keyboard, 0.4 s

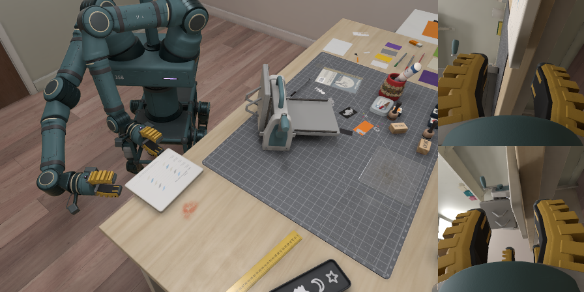R -322 757 550, 100 -2 -5, 2 100 1, 44. L -209 755 713, 82 4 -58, -6 100 -2, 44. Camera 769, 0 73 69, 100 0 0

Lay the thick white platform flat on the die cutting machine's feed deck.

R> d2 f5 w1 k1 q2 j1 x1 L> f7 e1 l3 x2
